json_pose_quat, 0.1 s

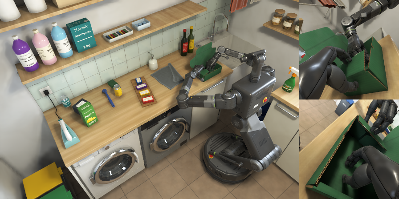R 536 -151 18, 7 0 -100, 0 100 0, 25, tips 15 27 124, 24 67 126, 6 67 125, -10 40 66, -22 39 60. L 522 -3 83, 27 -57 -78, -21 76 -62, 58, tips 14 -9 124, 24 -83 125, 6 -83 125, -10 -40 66, -22 -39 59. Base. Camera -590 1220 1401, 61 -35 -72, -56 -82 -8
{"right": {"position": [0.536, -0.151, 0.018], "rotation": [0.036, -0.002, 0.999, 0.001], "gripper": 0.025, "thumb": [0.015, 0.027, 0.124], "index": [0.024, 0.067, 0.126], "middle": [0.006, 0.067, 0.125], "ring": [-0.010, 0.040, 0.066], "little": [-0.022, 0.039, 0.060]}, "left": {"position": [0.522, -0.003, 0.083], "rotation": [0.093, -0.143, 0.932, -0.319], "gripper": 0.058, "thumb": [0.014, -0.009, 0.124], "index": [0.024, -0.083, 0.125], "middle": [0.006, -0.083, 0.125], "ring": [-0.010, -0.040, 0.066], "little": [-0.022, -0.039, 0.059]}, "base": [0.000, 0.000, 0.000]}

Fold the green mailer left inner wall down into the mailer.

{"right": {"position": [0.535, -0.151, 0.009], "rotation": [0.035, -0.003, 0.999, -0.007], "gripper": 0.031, "index": [0.025, 0.079, 0.128]}, "left": {"position": [0.525, -0.013, 0.080], "rotation": [0.078, -0.113, 0.955, -0.262], "gripper": 0.056, "thumb": [0.015, -0.011, 0.124], "index": [0.024, -0.082, 0.125], "little": [-0.021, -0.039, 0.059]}}
